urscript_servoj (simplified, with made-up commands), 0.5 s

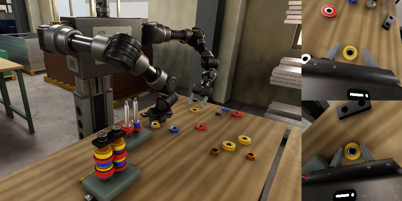R joints 90 -11 -128 85 -34 33 -146, 343 87 19, -53 20 -82, 36 93 0, 51. L joints 79 82 -116 107 -29 30 -146, 371 389 48, 11 -74 -67, -99 -15 0, 70. Torso joints 758. Base. Camera 1010 -574 518, -67 64 -37, 68 73 2
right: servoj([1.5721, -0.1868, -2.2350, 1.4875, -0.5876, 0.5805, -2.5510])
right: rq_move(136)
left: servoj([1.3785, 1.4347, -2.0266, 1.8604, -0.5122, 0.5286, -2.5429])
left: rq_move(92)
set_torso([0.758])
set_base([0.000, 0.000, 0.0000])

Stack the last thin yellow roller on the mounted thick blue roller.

right: servoj([1.6444, -0.1320, -2.1798, 1.5648, -0.6040, 0.5899, -2.4947])
right: rq_move(159)
left: servoj([1.3789, 1.4354, -2.0263, 1.8628, -0.5124, 0.5265, -2.5423])
set_base([0.000, 0.000, -0.0001])
